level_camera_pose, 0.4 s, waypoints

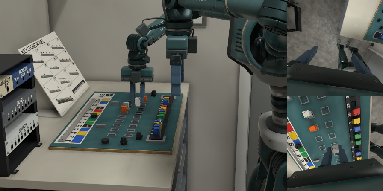R -31 514 1612, -1 100 0, 99 1 -15, 21. L 77 306 1084, 0 100 0, 14 0 99, 110. Base. Camera 1487, -1 30 96, 100 2 0
R492628653499600500599501485021 L519576521500600500514500599110 B500500500

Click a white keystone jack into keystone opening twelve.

R512631676500600500599500486000 L519577521
